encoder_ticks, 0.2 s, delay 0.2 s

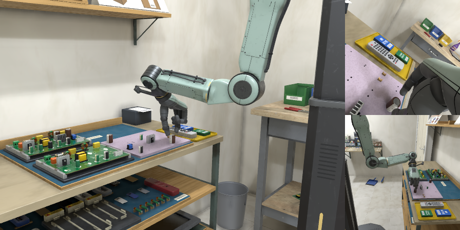R joints -2 3 96 -40 -106 96, 470 -118 77, -1 -4 -100, -22 -97 4, 19, tips 19 30 148, 20 82 150, 8 53 90, -13 48 80. Torso joints 825. Base. Camera -158 1022 418, 47 -86 -21, -87 -49 1
2024,2080,3142,1598,839,3139,19,19,30,148,20,82,150,8,53,90,-13,48,80,825,0,0,2048

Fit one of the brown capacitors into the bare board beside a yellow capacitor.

2030,2079,3108,1603,871,3158,14,19,34,148,20,78,150,8,52,90,-13,48,79,825,0,0,2048
